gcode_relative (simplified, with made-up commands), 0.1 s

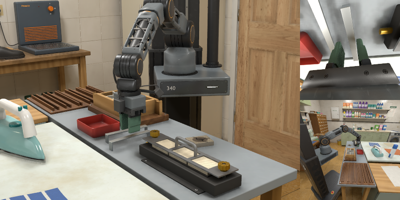R 615 -214 49, 0 -1 -100, 81 59 -1, 31. Base. Camera 1791 -193 460, -96 3 -27, 4 100 -2

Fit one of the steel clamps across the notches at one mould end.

G91 G1 X1.0 Y0.4 Z0.0
